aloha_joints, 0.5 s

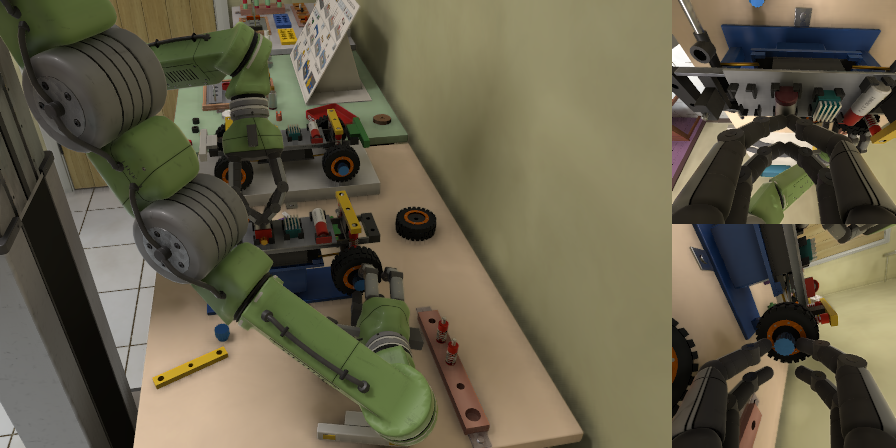R joints 34 23 -5 44 121 -141 -57, 443 -182 88, 10 98 -18, 23 15 96, 26, tips 19 -21 146, 18 21 147, -18 21 146, -18 -21 147. L joints -33 -49 60 93 60 -101 -113, 285 -80 173, 1 -57 -82, 100 1 0, 0, tips 18 8 147, 18 -4 144, -18 -5 147, -18 7 147. Torso joints 820. Base. Camera 281 -809 670, 14 80 -58, 99 -17 0
[-0.582, -0.858, 1.049, 1.631, 1.041, -1.770, -1.966, 0.00, 0.018, 0.008, 0.147, 0.018, -0.004, 0.144, -0.018, -0.005, 0.147, -0.018, 0.007, 0.147, 0.596, 0.409, -0.079, 0.763, 2.117, -2.461, -0.991, 0.20, 0.019, -0.021, 0.146, 0.018, 0.021, 0.147, -0.018, 0.021, 0.146, -0.018, -0.021, 0.147, 0.820, 0.000, 0.000, 0.000]

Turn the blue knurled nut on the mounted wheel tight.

[-0.578, -0.844, 1.028, 1.615, 1.035, -1.750, -1.992, 0.00, 0.018, 0.002, 0.144, 0.018, 0.003, 0.143, -0.018, 0.006, 0.142, -0.018, -0.003, 0.142, 0.602, 0.343, -0.066, 0.890, 2.178, -2.484, -1.543, 0.04, 0.019, -0.017, 0.146, 0.018, 0.016, 0.147, -0.018, 0.017, 0.146, -0.018, -0.017, 0.147, 0.820, 0.000, 0.000, 0.000]
